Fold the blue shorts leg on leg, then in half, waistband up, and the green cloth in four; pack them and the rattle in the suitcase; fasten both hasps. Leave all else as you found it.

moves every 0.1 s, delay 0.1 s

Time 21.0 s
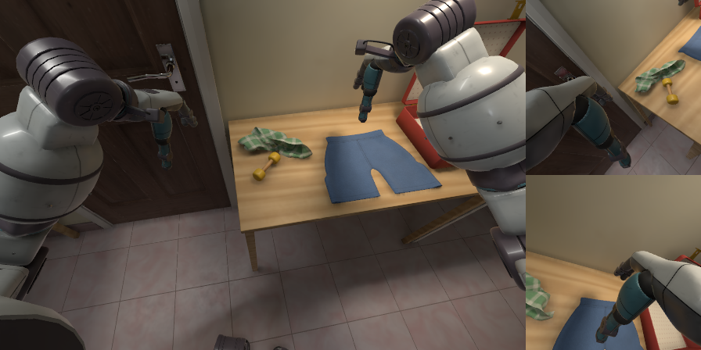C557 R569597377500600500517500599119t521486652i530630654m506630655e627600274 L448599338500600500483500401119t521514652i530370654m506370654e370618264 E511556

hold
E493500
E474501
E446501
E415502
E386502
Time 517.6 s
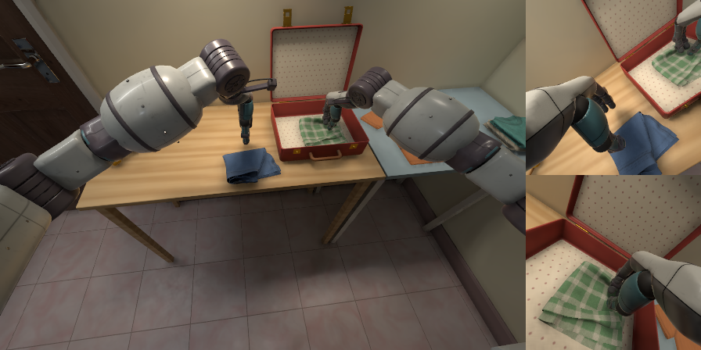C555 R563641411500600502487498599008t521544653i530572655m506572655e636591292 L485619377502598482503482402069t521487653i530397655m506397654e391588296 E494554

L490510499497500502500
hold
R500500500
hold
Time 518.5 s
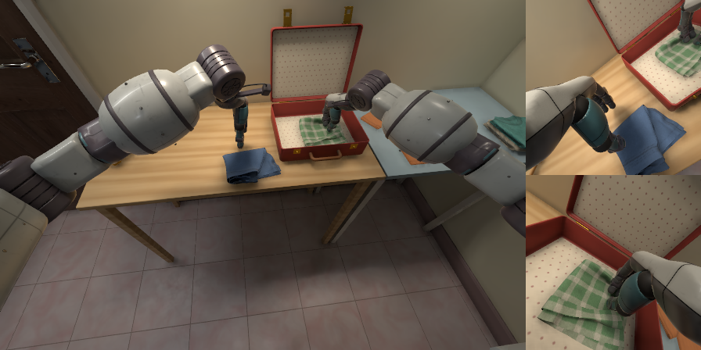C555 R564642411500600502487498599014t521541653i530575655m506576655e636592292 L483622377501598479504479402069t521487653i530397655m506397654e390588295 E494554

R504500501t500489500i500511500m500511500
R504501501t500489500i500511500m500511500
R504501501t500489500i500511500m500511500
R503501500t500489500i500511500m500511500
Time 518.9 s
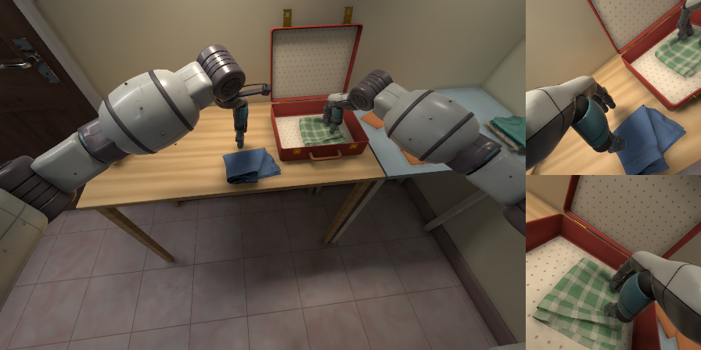C555 R565642412500600502487498599042t521527653i530589655m506590655e636591291 L483622377501598479504479402069t521487653i530397655m506397654e390588295 E494554

R503500501t500488500i500511500m500511500
R503500501t500488500i500511500m500511500
Rt500489500i500511500m500510500
R502500500t500489500i500511500m500510500
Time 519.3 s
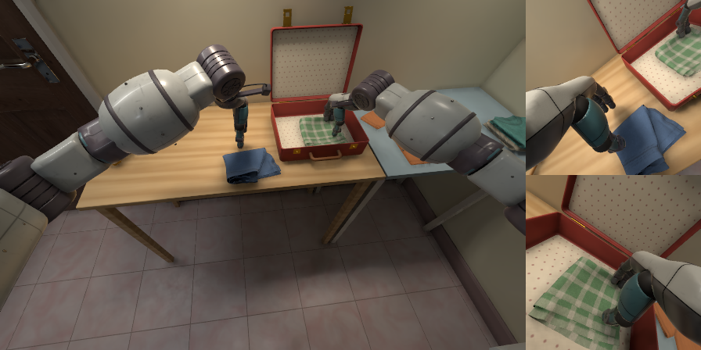C555 R567642412500600502487498599070t521513653i530604655m506604655e637591291 L483622377501598479504479402069t521487653i530397655m506397654e390588295 E494554

Rt500489500i500511500m500511500
R502500501t500489500i500511500m500511500
Rt500489500i500510500m500511500
R501500501t500489500i500510500m500511500
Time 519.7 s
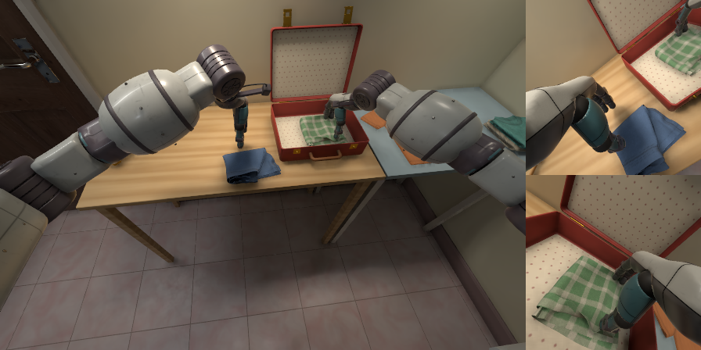C555 R567642412500600502487498599098t521499653i530618655m506617655e637591291 L483622377501598479504479402069t521487653i530397655m506397654e390588295 E494554

R501500500t500489499i500509499m500511499
R502500500t501491499i500508499m500509500
Ri500505499
R501501501
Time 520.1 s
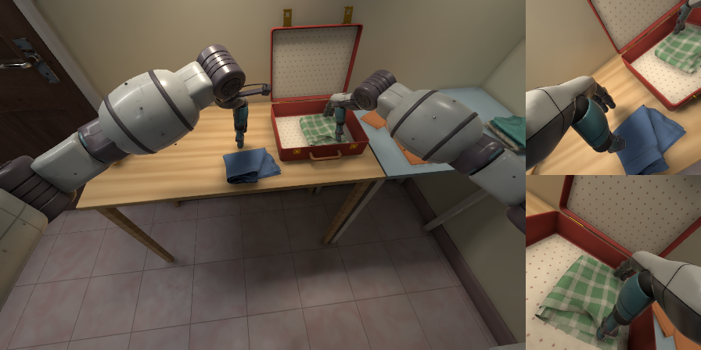C555 R568642413500600502487498599119t522486652i530629654m506630655e637591291 L483622377501598479504479402069t521487653i530397655m506397654e390588295 E494554

R501501501
hold
R501500500
R502500500
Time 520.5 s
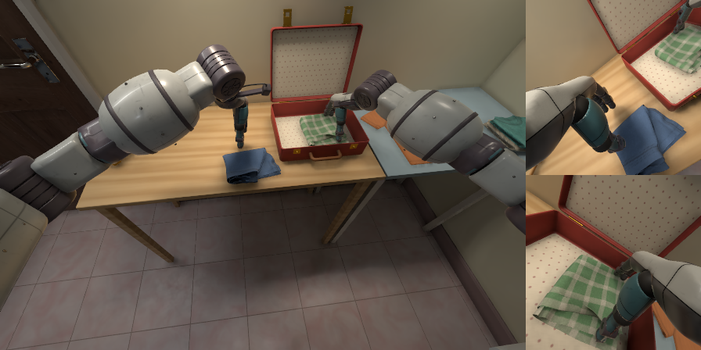C555 R568643413500600502487498599119t522486652i530629654m506630655e637591291 L483622377501598479504479402069t521487653i530397655m506397654e390588295 E494554

hold
hold
R501500501
hold
hold
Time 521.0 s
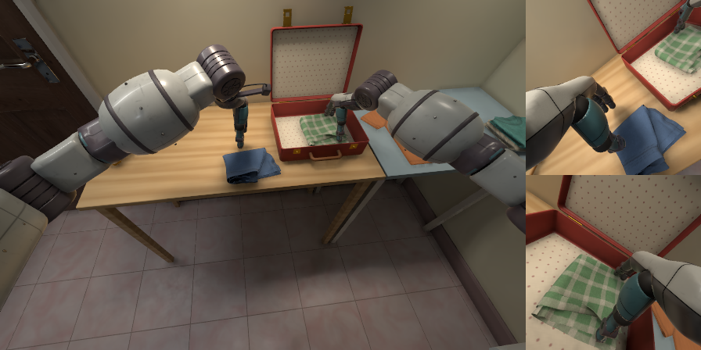C555 R569643413500600502487498599119t522486652i530629654m506630655e637591291 L483622377501598479504479402069t521487653i530397655m506397654e390588295 E494554

R501500500
hold
R501500500
R501500500
hold
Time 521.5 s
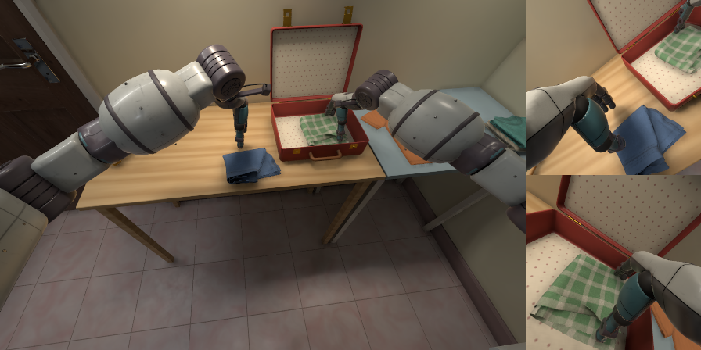C555 R569642413500600502487498599119t522486652i530629654m506630655e637591290 L483622377501598479504479402069t521487653i530397655m506397654e390588295 E494554

hold
R501500500
hold
hold
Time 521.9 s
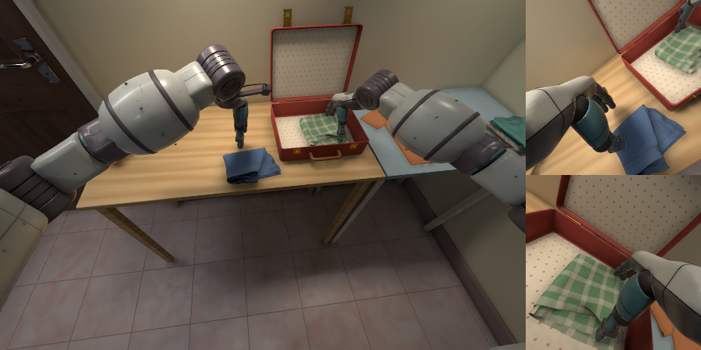C555 R570642413500600502487498599119t522486652i530629654m506630655e638591290 L483622377501598479504479402069t521487653i530397655m506397654e390588295 E494554

R500500501
hold
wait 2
R501500499
R501500497501500500500
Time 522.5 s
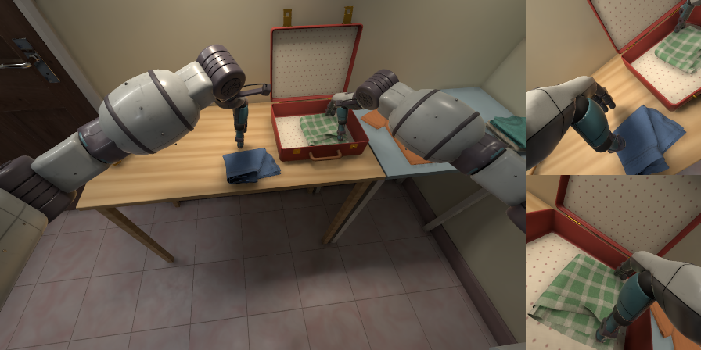C555 R570642413500600502487498599119t522486652i530629654m506630655e638591290 L483622377501598479504479402069t521487653i530397655m506397654e390588295 E494554

R501499495502500501500
R501499494502500501500
R502498494502500500500
R501499494502500500500e508496494
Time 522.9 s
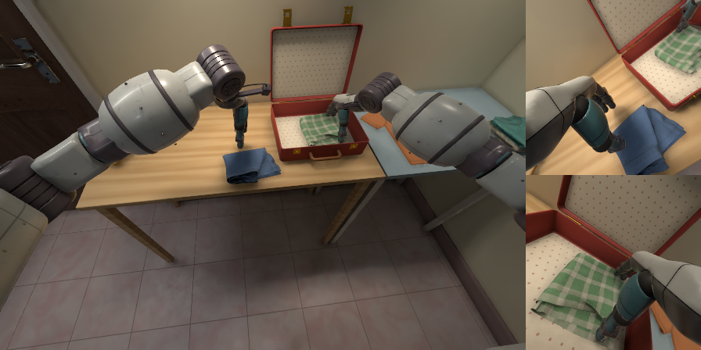C555 R570642411499600505487495599119t522486652i530629654m506630655e640591288 L483622377501598479504479402069t521487653i530397655m506397654e390588295 E494554

R501499494502500500500
R502499494502500500500
R501499494
R501499494502500501500
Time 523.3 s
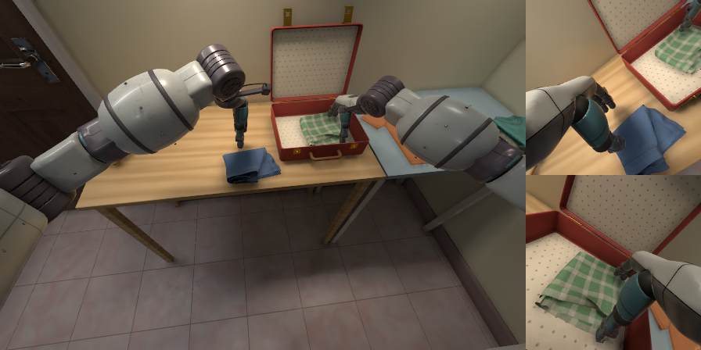C555 R571641408499600508487492599119t522486652i530629654m506630655e643589285 L483621377501598479504479402069t521487653i530397655m506397654e390588295 E494554

R501499495
R501499494501500500500
R501499494501499500500
hold
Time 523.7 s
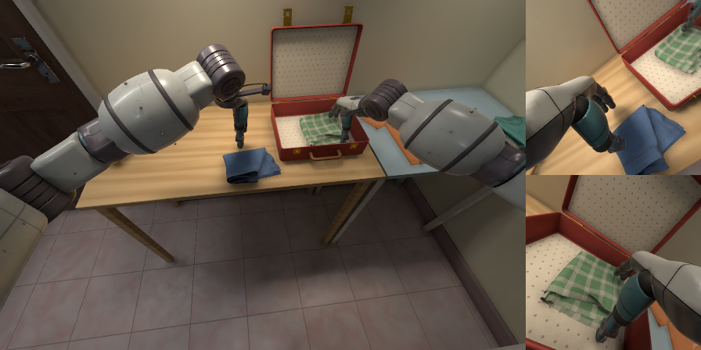C555 R571641406499599510487490599119t522486652i530629654m506630655e645589282 L483621377501598479504479402069t521487653i530397655m506397654e390588295 E494554

R500500499
hold
hold
R500494500t499508502i500497501m500497500
R500488500t499510502i500494501m500493500
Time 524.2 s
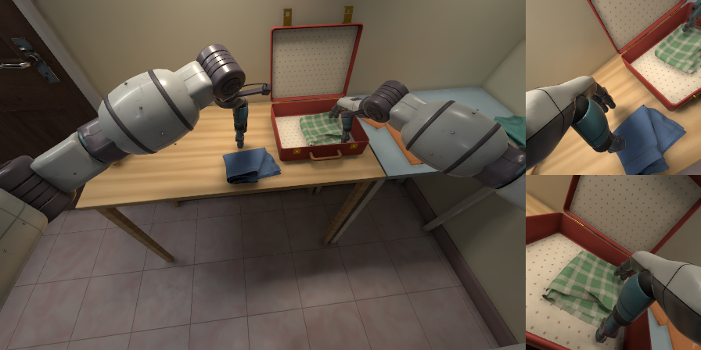C555 R571640406498599510487490599119t522488652i530629654m506629655e646588282 L483621377501598479504479402069t521487653i530397655m506397654e390588295 E494554

R499483500i500491501m500490500
R498482500t500505500i500496500m500496500
R498479499502501500500i500497500m500496500
R497477498503501500500t500502500m500499500
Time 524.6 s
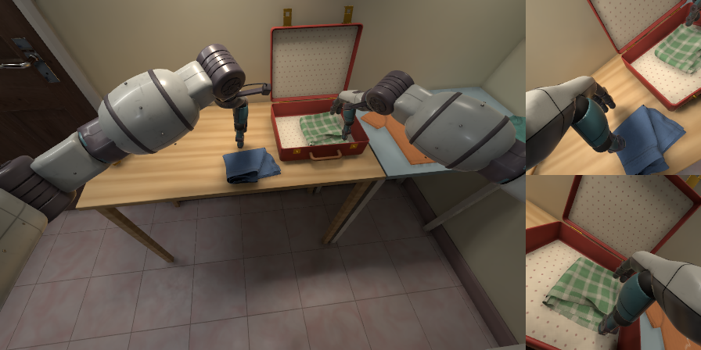C555 R571632406498599511487488599103t521497654i530621655m506621655e646586283 L483621377501598479504479402069t521487653i530397655m506397654e390588295 E494554

R496476496504500500500t500511501i500492501m500495500
R495477495504500501500t500500499i500499500m500498500
R493479494504500501500t500505500i500498500m500498500
R493481494503499500500t500494499i500502499m500501500
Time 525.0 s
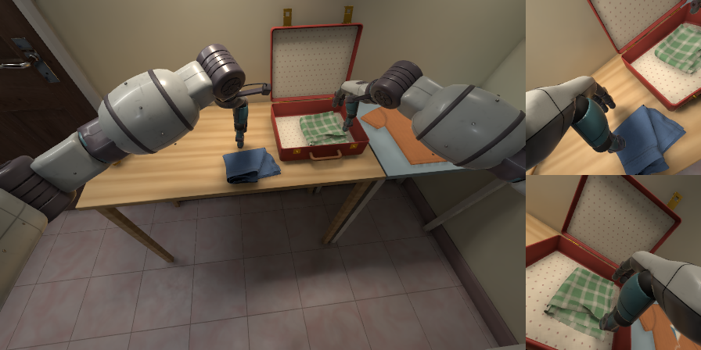C555 R568622404498598518488482598095t521502653i530617655m506618655e648584281 L483621377501598479504479402069t521487653i530397655m506397654e390588295 E494554

R494485495503500500500t500496500e504493499
R495488496e503494499
R497493497501500500500i500501500
hold
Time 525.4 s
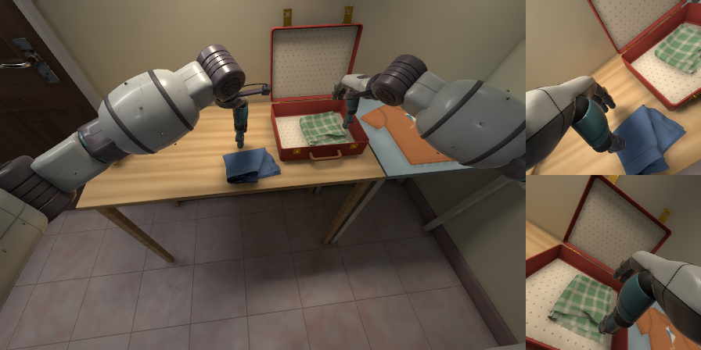C555 R566617402498598521488479597100t521498653i530618655m506619655e649583281 L483622377501598479504479402069t521487653i530397655m506397654e390588295 E494554

hold
hold
R499501502499500500500t500501500i500498500m500499500
R497502503t500505500i500495500m500495500
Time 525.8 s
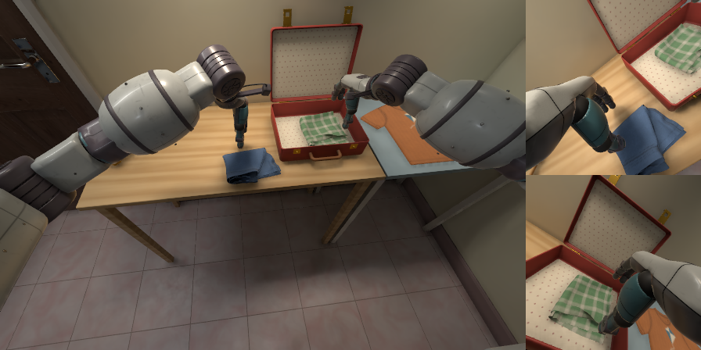C555 R566617403498598520487480597099t521498653i530617655m506618655e649583281 L483622377501598479504479402069t521487653i530397655m506397654e390588295 E494554

R495502503498500500500t500508500i500492500m500492500
R494503503498500500500t500510500i500490500m500490500
R494503503497500500500t500510500i500490500m500489500
R494504504497500500500t500510500i500489500m500489500
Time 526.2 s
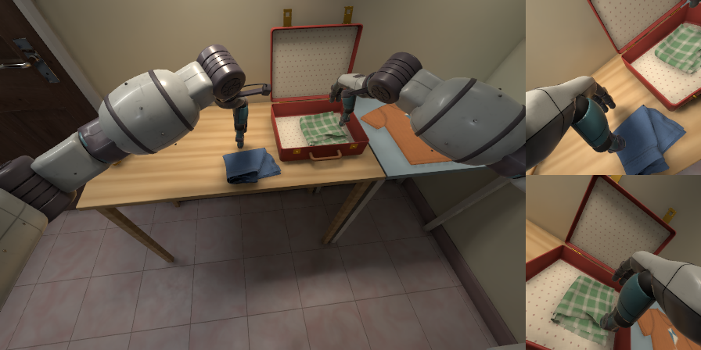C555 R564618403498599517487483598078t521509653i530606655m506607655e646584284 L483622377501598479504479402069t521487653i530397655m506397654e390588295 E494554

R494504505497500499500t500510500i500489500m500489500
R494505504497500499500t500509500i500489500m500489500
R493505504497500500500t500509500i500489500m500489500
R493506505497500500500t500509500i500489500m500489500
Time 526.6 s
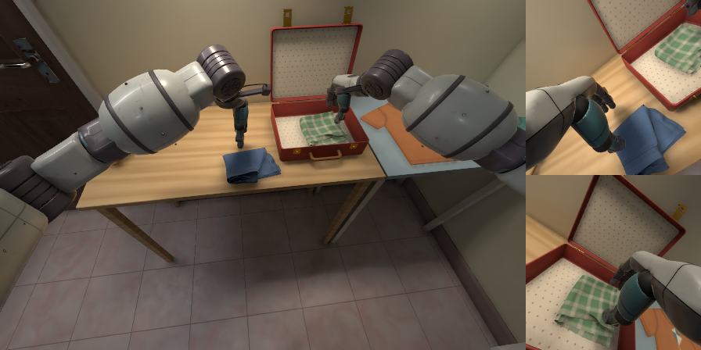C555 R561621405498599512487488598052t521520653i530592655m506593655e643586288 L483622377501598479504479402069t521487653i530397655m506397654e390588295 E494554

R493507505497500499500t500509500i500490500m500489500
R492507505496500499500t500510500i500490500m500489500
R492508505496500500500t500511500i500489500m500489500
R493508505496500500500t500511500i500494500m500494500
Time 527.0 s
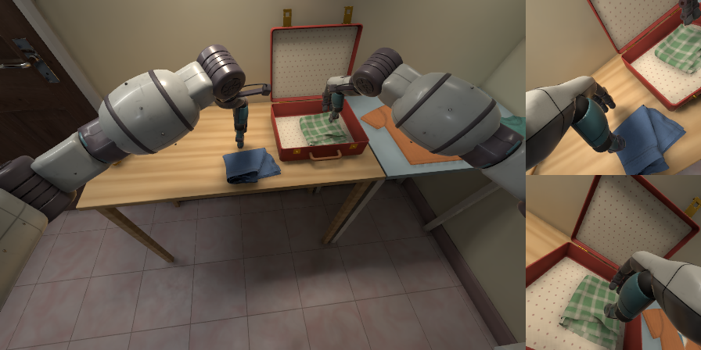C555 R558624407499600507487493599026t521532654i530579655m506579655e638587292 L483622377501598479504479402069t521487653i530397655m506397654e390588295 E494554

R493509504496500499500t500504500i500498500m500499500
R493509504496500499500t501508497i500493498m500495498
R493511505496500499500t500501500i500498500m500498500
R493512505495500500500t500501500m500499500
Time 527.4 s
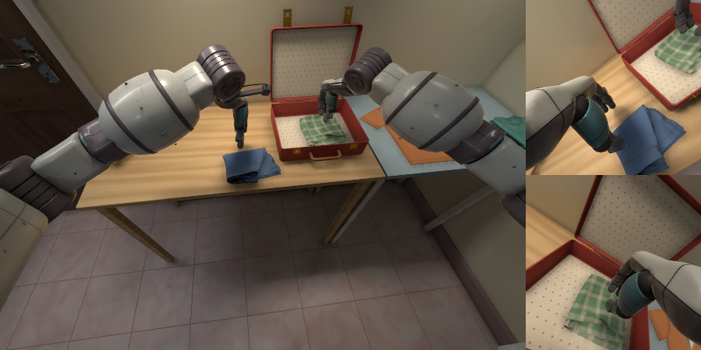C555 R555628409500600500487500599012t522541652i530572654m506574654e634589296 L483622377501598479504479402069t521487653i530397655m506397654e390588295 E494554

R493512505495500500500t500508498i500496498m500498499
R493512504495500499500t499500500i500501500m499500500
R495512503496500499500t499500500i500499500m500499500
R495511503496500499500t501505498i500496499m500498499
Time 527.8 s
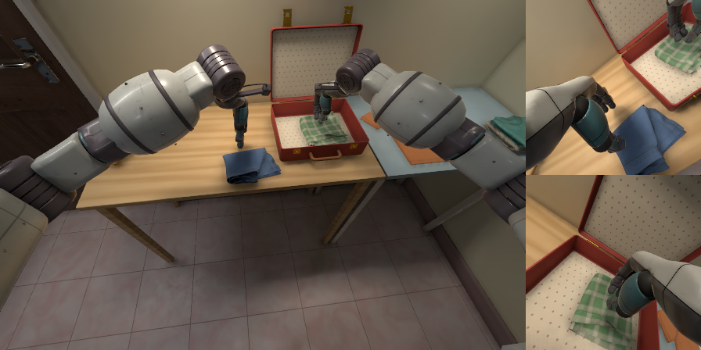C555 R552633410501600493487507599011t521542652i530573654m505574654e628590300 L483622377501598479504479402069t521487653i530397655m506397654e390588295 E494554

R497511503496500499500t502515496i500490497m501495498
R497510502497500500500t500497501i500503501m500501501
R498509500498500500500t500497501i500503501m500501501
R499508499t499492503i500507502m500504501e500500501
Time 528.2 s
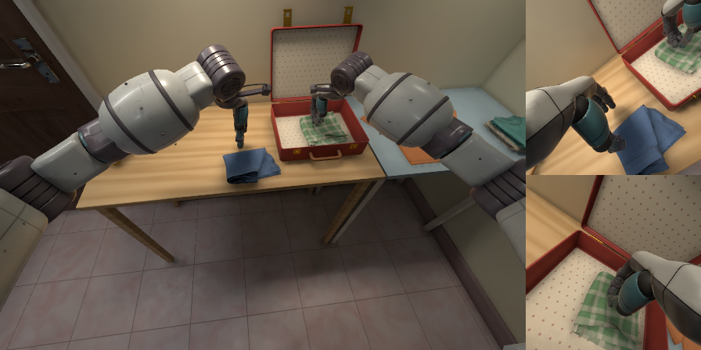C555 R551638410501599488487512598006t522545652i530571654m506572654e625592302 L483622377501598479504479402069t521487653i530397655m506397654e390588295 E494554

R500507499
R500506499
R500505499
R499505498
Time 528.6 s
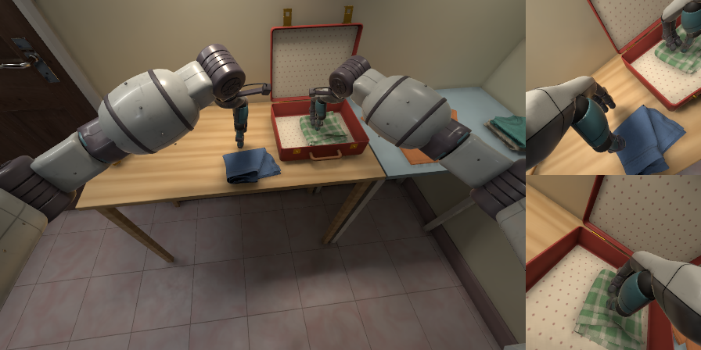C555 R551640410502599488487512598012t521542653i530574655m506574654e626592301 L483621377501598479504479402069t521487653i530397655m506397654e390588295 E494554

R500505498
R500503498
R501502494
R501501490
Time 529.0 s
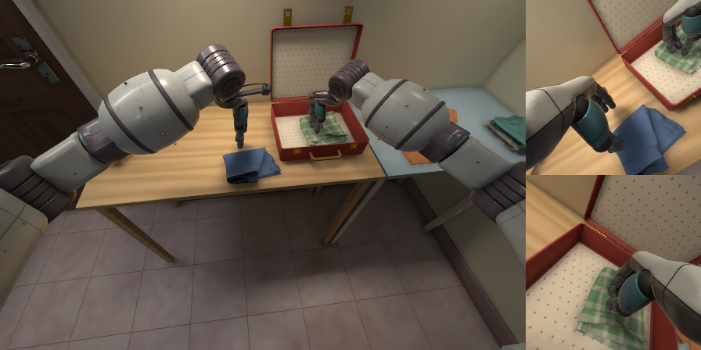C555 R551642408502599488487512598012t521541653i530574655m506575654e626592300 L483621377501598479504479402069t521487653i530397655m506397654e390588295 E494554

R501500488
R501500488
R501501489
R501501489
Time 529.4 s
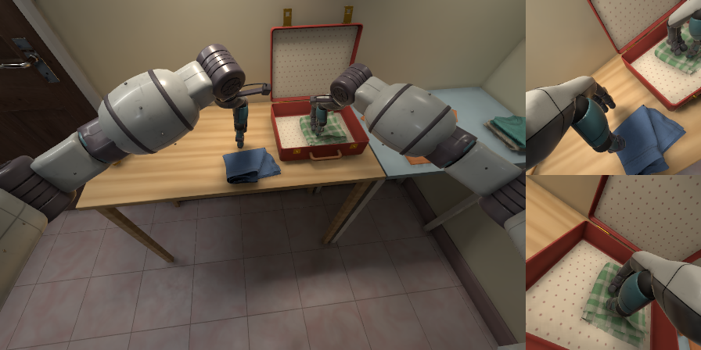C555 R551642403502599488487512598012t521541653i530574655m506575654e630593297 L483621377501598479504479402069t521487653i530397655m506397654e390588295 E494554

R501500489
R502500489
R502501489
R501501489
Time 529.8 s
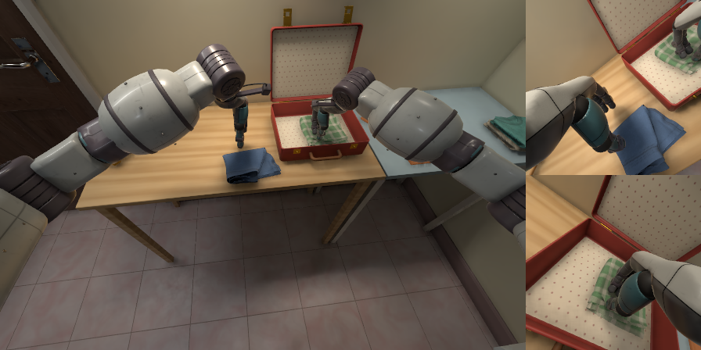C555 R552642399502599488487512598012t521541653i530574655m506575654e633593294 L483621377501598479504479402069t521487653i530397655m506397654e390588295 E494554

R501500490
R501500491
R501500490
R501501490e507496495
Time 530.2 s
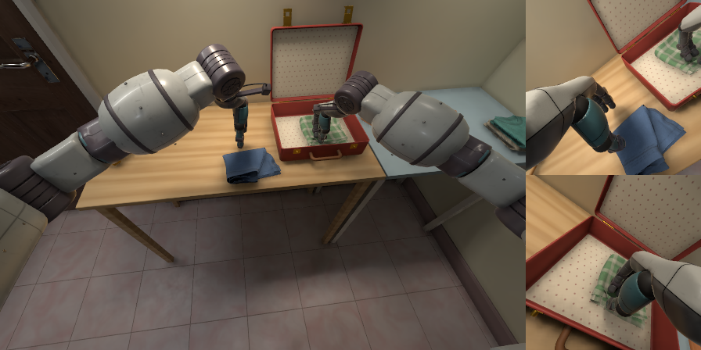C555 R552642394502599488487512598012t521541653i530574655m506575654e635593292 L483621377501598479504479402069t521487653i530397655m506397654e390588295 E494554

R502500490
R502499491
R501500493
R501498495
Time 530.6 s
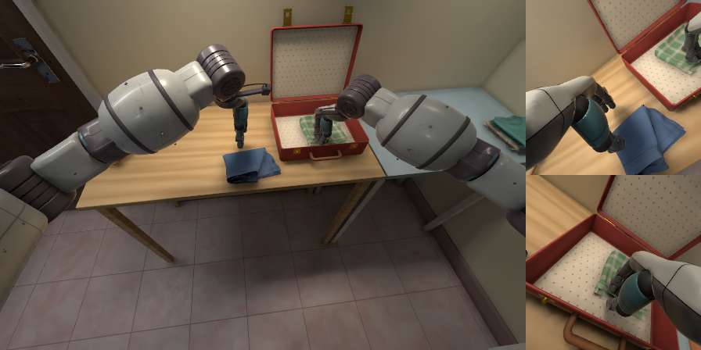C555 R553642391502599488487512598012t521541653i530574655m506575654e638592290 L483622377501598479504479402069t521487653i530397655m506397654e390588295 E494554

R501494497
R501489499
R501486499501500500500
R501484499502500501500
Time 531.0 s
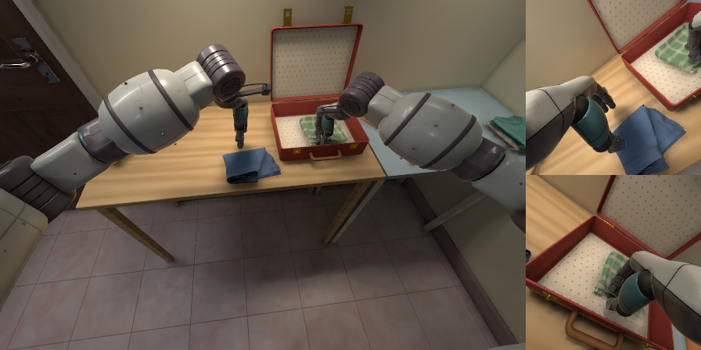C555 R554638390502599489487511599013t521541653i530574655m506575654e639590289 L483622377501598479504479402069t521487653i530397655m506397654e390588295 E494554

R500483499504500501500
R500482500507500501500
R501481500508500501500
R501480501507500501500
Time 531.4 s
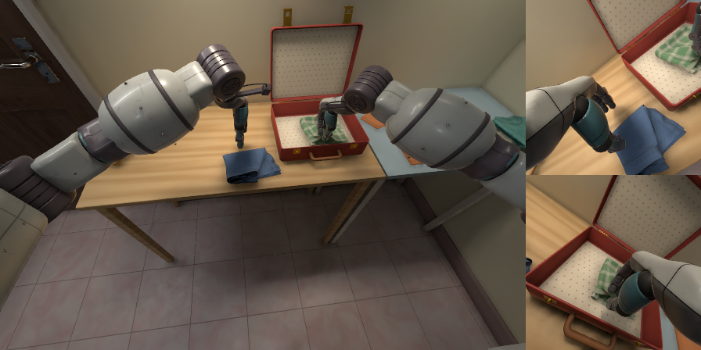C555 R554630390500600498487502599013t521541653i530574655m506575654e642588287 L483622377501598479504479402069t521487653i530397655m506397654e390588295 E494554

R500478502507500501500
R500478502507500501500
R501486501
R500496500501500500500
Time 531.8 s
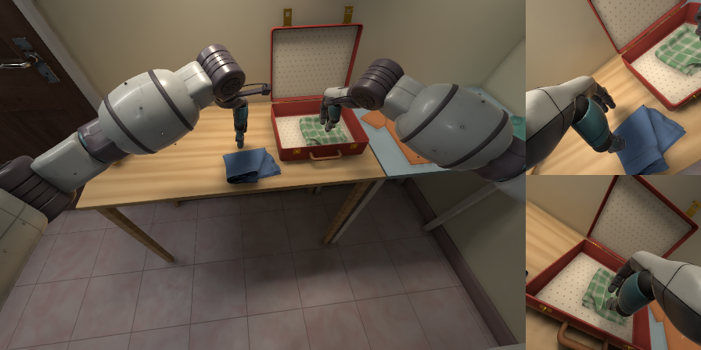C555 R554622391499600507487493599013t521541653i530574655m506575654e644587286 L483622377501598479504479402069t521487653i530397655m506397654e390588295 E494554

hold
hold
R499498495502500500500t500499500i500501500m500501500e505496496 L500500501t500496500i500501500m500502500
R497496490504500501500t500495500i500505500m500505500 L500501502500499500500t500493500i500505500m500505500
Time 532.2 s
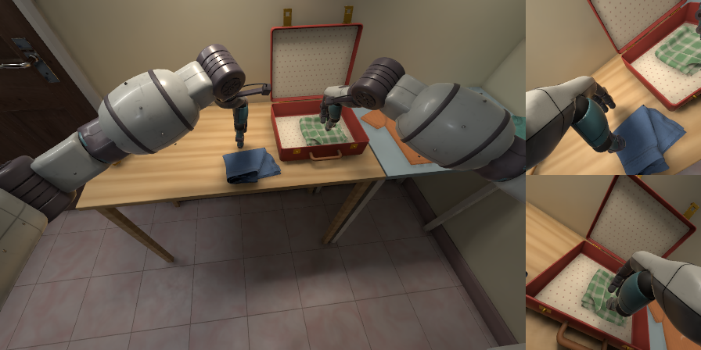C555 R554622390499600508487492599013t521541653i530575655m506575654e645586285 L483622377501598479504479402068t521486653i530397655m506397654e390588295 E494554

R497496488505500502500t500492500i500508500m500508500 L501501502t500490500i500508500m500508500
R496497487504499502500t500490500i500510500m500510500 L501502502500499500500t500489500i500510500m500510500
R495497486505499502500t500489500i500511500m500510500 L500502503499499500500t500490500i500511500m500511500
R494496485506500502500t500489500i500511500m500511500 L500503503499499500500t500490500i500511500m500511500
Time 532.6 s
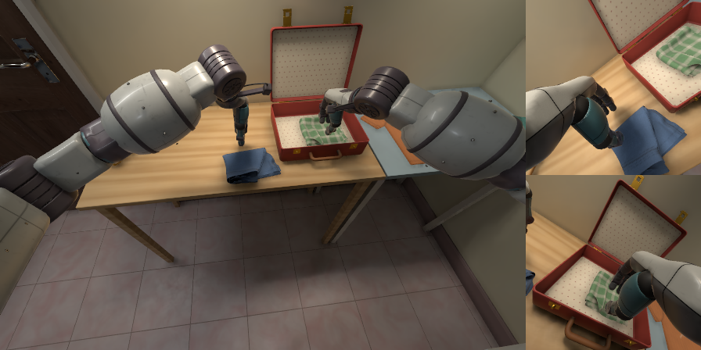C555 R552620385496599515487485598034t521531653i530586655m506586654e648586280 L483622378501598478505478403045t521474654i530409655m506408654e391588296 E494554

R494496483506500502500t500489500i500511500m500511500 L500503503500499500500t500492500i500506500m500510500
R493496482506499502500t500489500i500511500m500511500 L501502502500498500500t500497500i500506500m500505500
R492497482507499503500t500488500i500511500m500511500 L501502502499498500500i500502500m500499500
R492498481507500503500 L501503503t500494498i500507498m500501499
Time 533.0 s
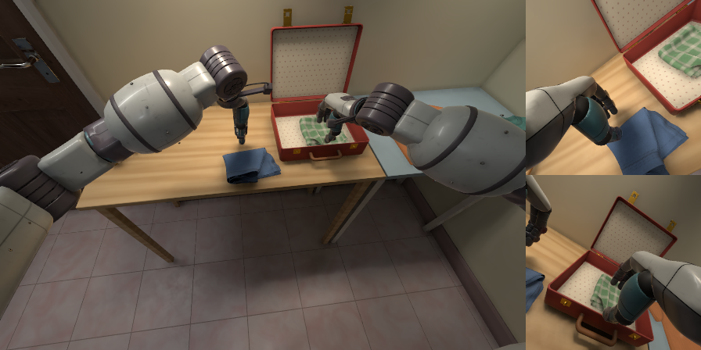C555 R549618378492597525487474596063t521517654i530600655m506600654e652586274 L483623379502597478508477403030t521468654i529417655m506417654e392589297 E494554

R491498481507500503500 L501504504499498500500t500499500i500502500m500502500
R489498481508499503500 L501504504t500497499i500503499m500501500e502498503
R488499480508499503500e505503486 L501504503499498500500t501493499i500505499m500502500
R488500480508499503500e504505486 L500504503499498500500t500501500i500499500m500501500
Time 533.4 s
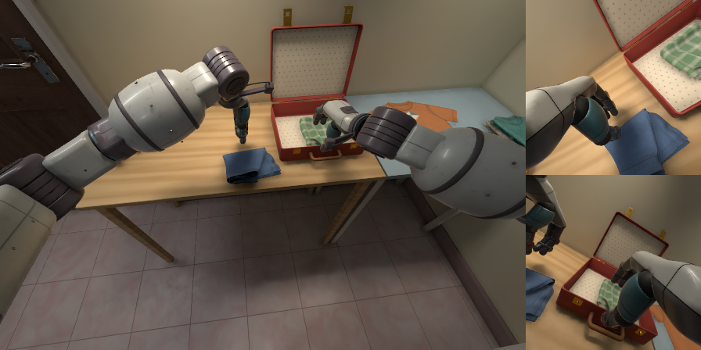C555 R544617370488593536488463592071t521512654i530604655m506604654e654588268 L484625380503597476510476403022t522463652i529422654m506418654e393588297 E494554

R487501480509499503500e502509485 L501504502499498500500t500503501
R486503479509499503500e500513485 L501505502499498500500
R483504478510499502500e497516486 L501504503500498500500
R482506478510499502500 L500505503499498500500
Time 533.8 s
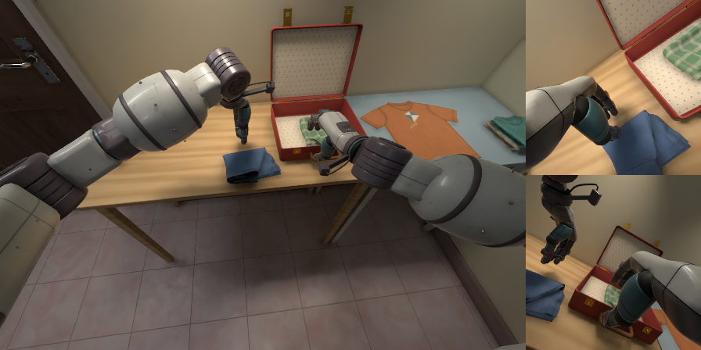C555 R538617361484586548488450586071t521512654i530604655m506604654e655593261 L484627381504597475513475404026t521465653i529419654m506419654e395589298 E494554

R481506478510499503500 L500505502499498500500
R480507478510499503500 L501505501499498500500
R479509478510499502500 L501505501499498500500
R478510478511499502500 L501505501499498500500
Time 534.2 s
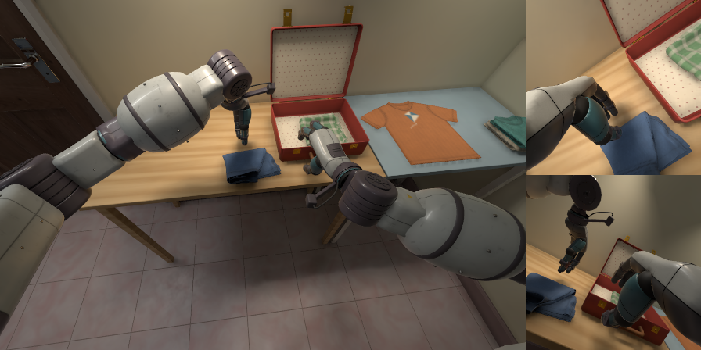C555 R530620352479577560489437577071t521512654i530604655m506604654e651604254 L484629382505596473516473405026t521466653i529419654m506419654e396590298 E494554

R477511479511499503500e485529481 L501506500
R477512481510499503500 L501506500500499500500
R478512483510499503500 L500506500500499500500
R478513485510499503500 L500506500499499500500
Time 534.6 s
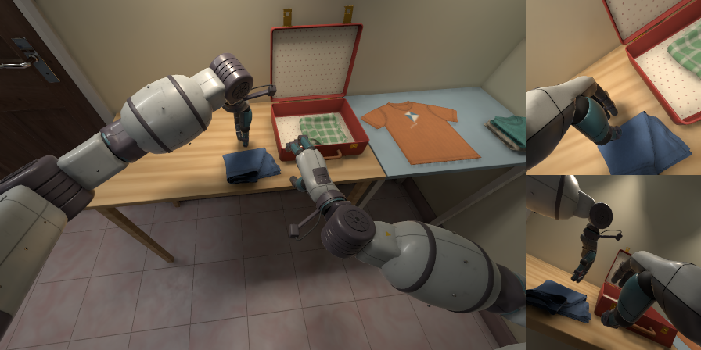C555 R520624344475566571491426566071t521512654i530604655m506604654e644616245 L485631382505596473517472405026t521466653i529419654m506419654e397591298 E494554

R478512487510499502500 L500506500499499500500
R479512488510499502500e481522484 L501506500
R480512490510499502500e482519486 L500506500500499500500
R481513491510499502500e481519487 L500506500
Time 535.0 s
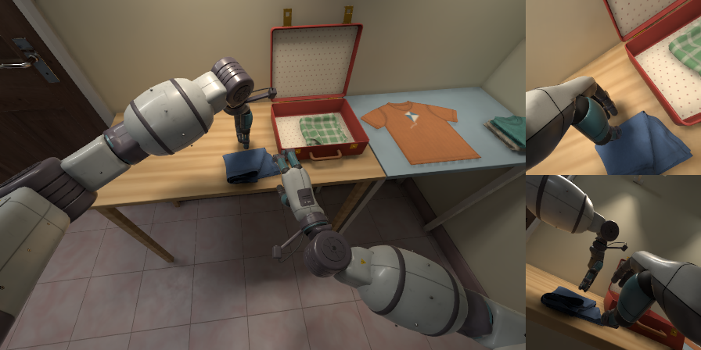C555 R510629338472552581493415553071t521512654i530604655m506604654e635626238 L485635382506596472519471406026t521466653i529419654m506419654e398592298 E494554

R481513492510500501500e481518489 L500506500499499500500
R482513492510500501500 L501506499
R483513494509500501500 L501505499
R484514494508500501500 L500506499500499500500
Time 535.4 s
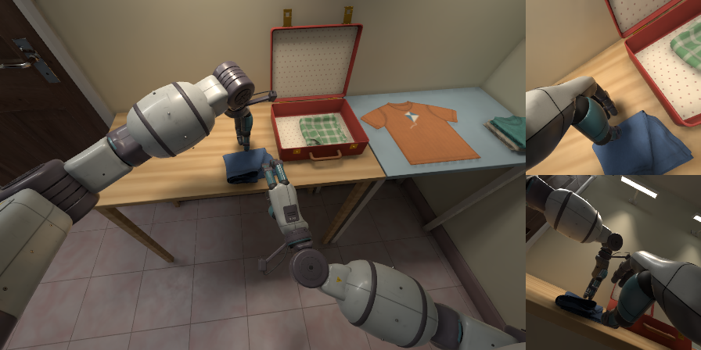C555 R503633335472541587495409541071t521512654i530604655m506604654e627634233 L485637382506596471520470406026t521466653i529419654m506419654e398594298 E494554

R485513495508500501500 L500505500
R485513495508499501500 L500505499
R486513496508499501500 L500505499
R487512497507500501500 L500505499499499500500
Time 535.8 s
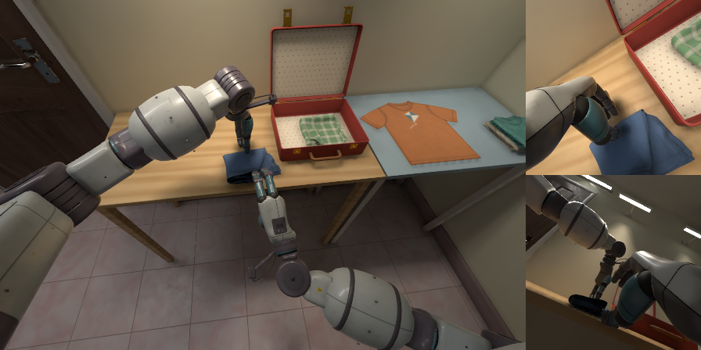C555 R497638333471530591496405530071t521512654i530604655m506604654e621638233 L485639382506596471520471407026t521466653i529419654m506419654e398595297 E494554

R488511498506500501500 L501505499
R489510500505500501500 L501505499
R490511503505500500500 L500504499
R491510505504500500500 L500503498
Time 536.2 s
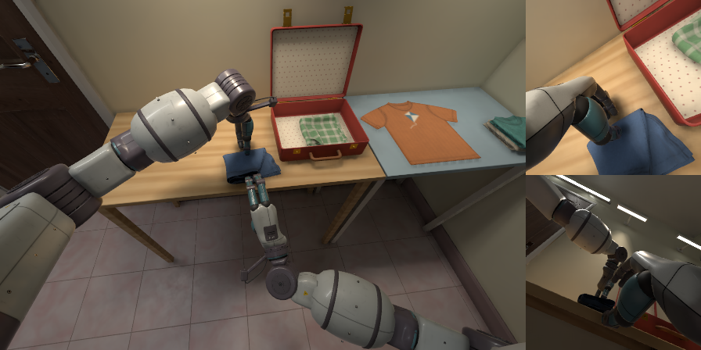C555 R492643333471521593497402521071t521512654i530604655m506604654e615642235 L485641381506595470521470407026t521466653i529419654m506419654e399596297 E494554

R492509506503500501500 L500503499500499500500
R492508506503500501500 L500503499
R495505504
hold
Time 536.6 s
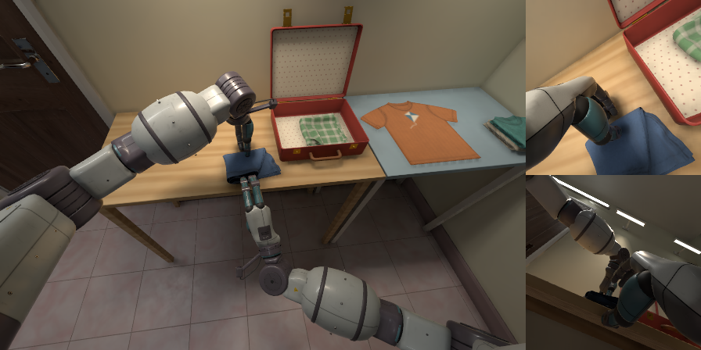C555 R489646335470517594498401517071t521512654i530604655m506604654e610643237 L485642381507595470522470407026t521466653i529419654m506419654e399596296 E494554

L500500500
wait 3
L500501499501500500500
L500501497502500500500
L500501496503500500500
